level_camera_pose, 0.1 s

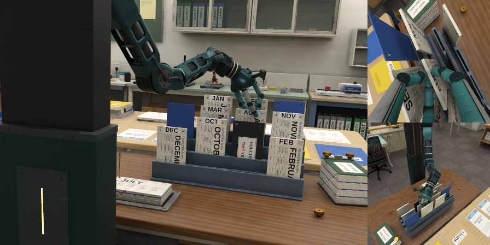R 261 206 1310, 46 89 -4, -86 43 -28, 1, tips 0 -6 151, 13 7 153, -5 3 151. Base. Camera 461, 1 19 98, 100 -4 0
R565551577546589496414543472001t500500500i500500500m500500500 B500500500

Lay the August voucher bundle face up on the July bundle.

R565551578546589497414543472022t500520486i468482476m525485479
